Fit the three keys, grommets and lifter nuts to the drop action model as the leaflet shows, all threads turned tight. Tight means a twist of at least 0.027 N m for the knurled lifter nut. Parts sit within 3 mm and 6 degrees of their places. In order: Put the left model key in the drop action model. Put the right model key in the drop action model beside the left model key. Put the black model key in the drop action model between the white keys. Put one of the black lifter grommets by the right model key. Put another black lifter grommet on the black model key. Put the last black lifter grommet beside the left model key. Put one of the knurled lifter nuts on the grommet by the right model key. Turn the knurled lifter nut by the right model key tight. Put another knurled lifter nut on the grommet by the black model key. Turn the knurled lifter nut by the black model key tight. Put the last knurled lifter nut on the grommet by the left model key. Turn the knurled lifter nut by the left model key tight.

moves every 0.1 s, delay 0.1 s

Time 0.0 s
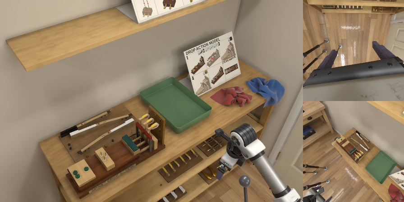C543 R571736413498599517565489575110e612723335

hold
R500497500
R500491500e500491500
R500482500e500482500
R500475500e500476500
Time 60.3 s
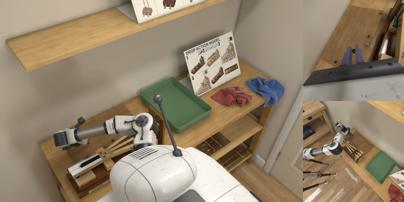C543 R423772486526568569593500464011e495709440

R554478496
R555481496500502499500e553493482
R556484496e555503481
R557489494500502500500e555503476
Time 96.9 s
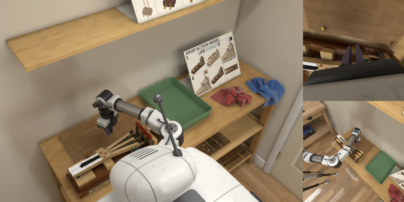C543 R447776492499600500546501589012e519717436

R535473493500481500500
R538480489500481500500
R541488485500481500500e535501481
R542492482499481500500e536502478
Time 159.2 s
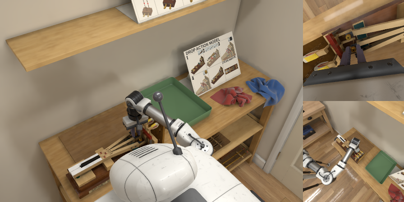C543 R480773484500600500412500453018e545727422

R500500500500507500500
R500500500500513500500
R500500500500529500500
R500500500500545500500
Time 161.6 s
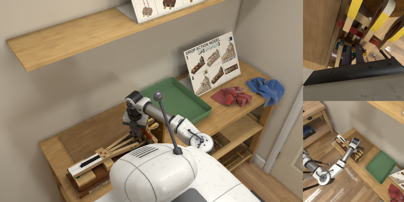C543 R480773485500600501594501466012e545718421

R500501499499555500500
R500501499500555500500
R500501499500556499500e499494499
R500501499499556499500
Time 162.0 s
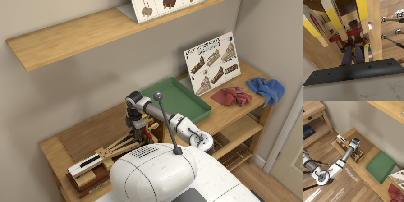C543 R480773485500600501541501409012e545714421

R500501499499556500500
R500501499500552500500
R500501499500533500500
R500501499500513500500
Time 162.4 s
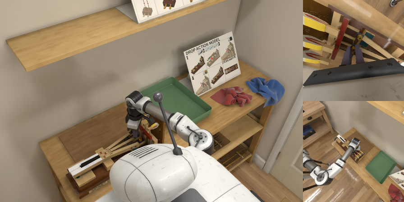C543 R480773485500600501465501406012e544711420

hold
hold
R500500500500500500500
hold
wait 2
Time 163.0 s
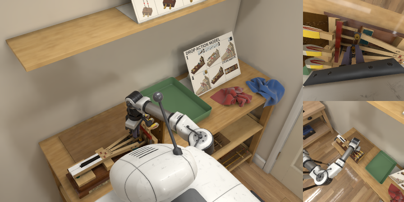C543 R480773485500600501454501411012e544710420

R500500500500498500514
R500501499499496500506
R500501499499493500500
R500501499500487500500
R500501500500471500500
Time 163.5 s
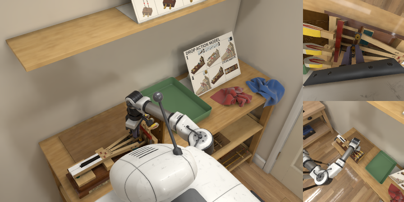C543 R480773485500600500459500409016e544711420

R500500500500455500500
R499500500500447500500
R499500500500445500500
R500499501500444500500
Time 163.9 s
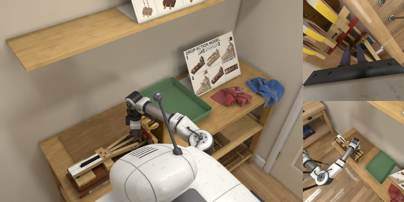C543 R480773484500600500513500401018e545713421

R500500501500444500500e502511501
R500500500500445501500
R500500500500445500500
R500500500500445500500
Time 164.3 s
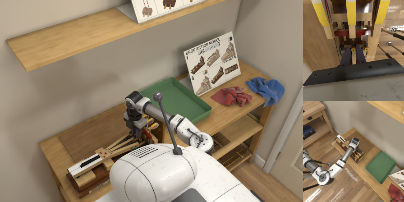C543 R480773485500600500580500439018e545717421

R500500500500445500500
R500500500500445500500
R500500500500444500500
R500500500500444500500
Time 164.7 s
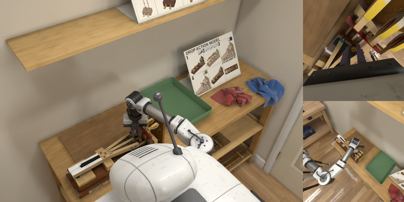C543 R480773485500600501599500513018e545719422

R500500500500445500500e500508501
R500500500500445500500
R500500500500445500500
R500500500500445500500
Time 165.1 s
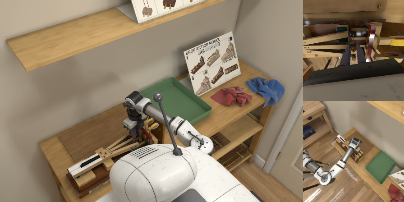C543 R480773484500600501568500574018e545722422

R500500500499444500500
R500500500499444500500
R500500500500445500500
R500500500500445500500
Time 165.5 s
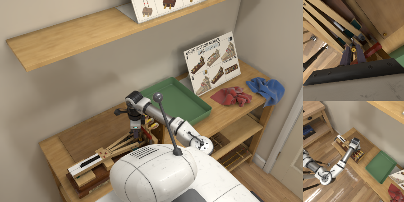C543 R480773485500600500485500599018e545723422

R500500500500445500500
R500500500500445500500
R500500500500445500500e500508501
R500500500500444500500
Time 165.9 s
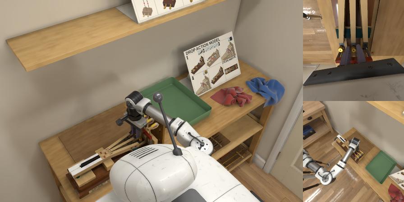C543 R480773485500600500420500560018e545725422

R500501500499444500500
R500500500500445500500
R500500500500449500500
R500500500500466500500
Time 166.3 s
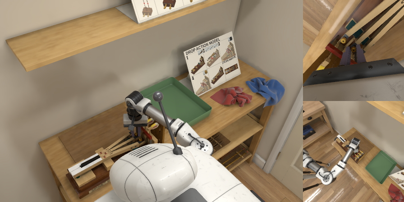C543 R480773485500600500401500485018e545727422

hold
hold
hold
R500500500500501500490
R500500500500503500500
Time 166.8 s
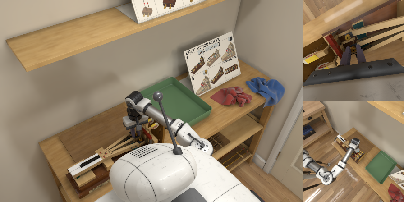C543 R480773485500600500410500456018e545727422

R500500500500507500500
R500500500500513500500
R500500500500529500500
R500500500500545500500
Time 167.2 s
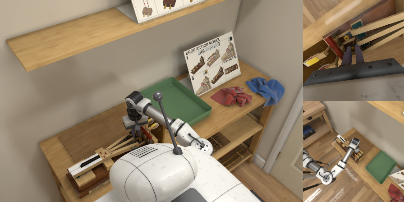C543 R480773485500600500406500465013e545727422

R500500500500554500500
R500500500500555500500
R500500500500555500500
R500500500500555500500e500500500
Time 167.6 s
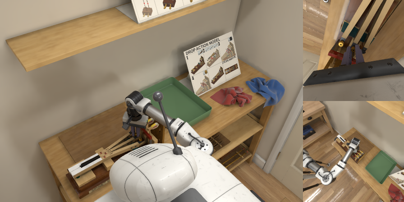C543 R480773485500600500406500534012e545725422

R500500500500555500500
R500500500500556500500
R500500500500556499500
R501500500500555499500
